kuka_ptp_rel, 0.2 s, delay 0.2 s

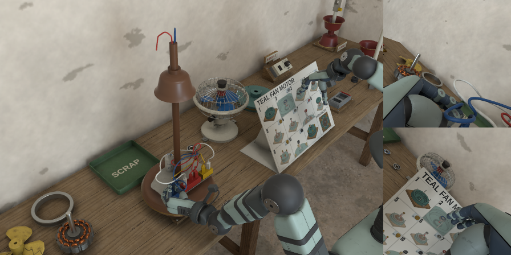R joints 170 19 31 76 59 -49 -41, 497 -243 313, 0 0 -100, 100 0 0, 81, tips 13 -10 103, 18 89 104, 3 90 105, -11 90 102. L joints 160 8 -8 130 11 55 91, 560 311 160, 93 -35 -13, -35 -94 -1, 1, tips 17 -33 104, 21 -44 106, 6 -49 106, -8 -35 48. Torso joints 476. Camera -159 769 1060, 63 -47 -61, -60 -80 0

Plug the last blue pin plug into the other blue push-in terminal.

L: PTP_REL {A1 0.41, A2 0.06, A3 -0.05, A4 0.09, A5 -0.12, A6 -0.28, A7 -0.24}
L: GRIP(0.0)
L: SET_thumb({thumb_x 0.5, thumb_y 1.2, thumb_z 0.6})
L: SET_index({index_x -0.9, index_y 1.0, index_z -0.9})
L: SET_ring({ring_x 0.0, ring_y -1.4, ring_z -0.6})
